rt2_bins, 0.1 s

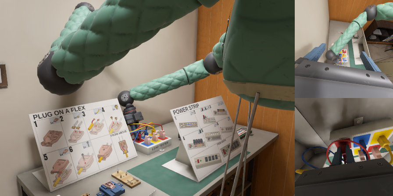R 667 -385 62, -44 14 -89, -29 -96 -1, 13. L 730 -334 528, -39 -68 -62, -88 48 2, 110. Base. Camera 74 627 517, 46 -86 -21, -88 -47 0

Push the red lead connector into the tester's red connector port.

0 127 129 125 128 128 128 254 128 128 128 128 128 128 0 128 128 128
